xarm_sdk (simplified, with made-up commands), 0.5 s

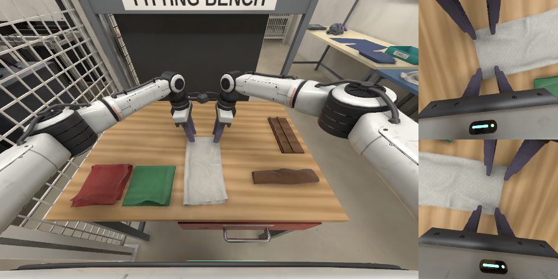R 581 -31 903, -2 17 -98, 100 5 -1, 39. L 588 77 900, 0 -16 -99, -100 5 -1, 38. Base. Head 0 49. Camera 148 0 1373, 66 0 -75, 0 -100 0
right.set_servo_cartesian([581.3, -30.5, 902.8, -179.4, -10.0, 92.6])
right.set_gripper_position(259)
left.set_servo_cartesian([587.6, 76.9, 900.3, -179.7, -9.2, -92.9])
left.set_gripper_position(249)
base.move(0.0, 0.0, 0.0)
head.move(0.0, 48.7)

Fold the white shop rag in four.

right.set_servo_cartesian([591.3, -24.6, 898.8, -179.8, -10.0, 92.7])
left.set_servo_cartesian([588.9, 80.3, 898.3, -180.0, -10.0, -88.1])
base.move(-0.1, 0.0, 0.0)
head.move(0.0, 48.6)
